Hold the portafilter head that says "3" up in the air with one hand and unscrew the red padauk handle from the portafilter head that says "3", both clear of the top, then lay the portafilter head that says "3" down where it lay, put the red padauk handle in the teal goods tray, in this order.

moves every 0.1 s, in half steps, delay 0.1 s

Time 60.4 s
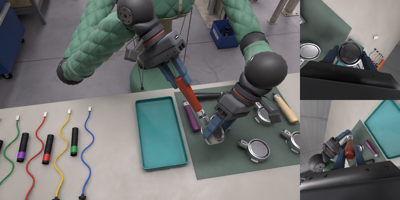C555 R521602332554569452426566512029e412652399 L544632310458584465426446460069e616648428

R502494504435422555500
R502496504433420555500e465468505
R502496504435420555500
R502494502435420557500
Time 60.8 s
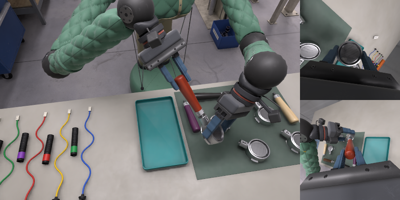C555 R521602332554569451420523444029e402642399 L544632310458584465426446460069e616648428

R502494502435420555500
R502496504435418555500
R502496504435420555500
R502494504435422555500
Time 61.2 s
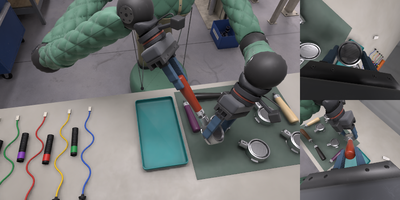C555 R521602332554568451460470413029e395634400 L544632310458584465426446459069e616648427

R502494502435420557500
R502494502435420557500
R502496502435420557500
R502496502435422555500
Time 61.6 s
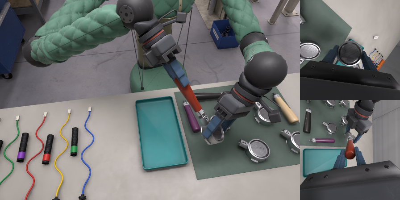C555 R521602332555569452536429440029e391627401 L544632310458584465426446459069e616648428

R502494502435420555500
R502494502433420555500
R502494504433420555500
R502494504433420555500
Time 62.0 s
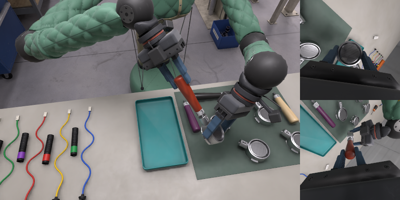C555 R521602332554569452580441506029e388620402 L544632310458584465426446459069e616648427

R502494502435418555500
R502494502435418555500
R504496504448438542500
R504494504472468520500
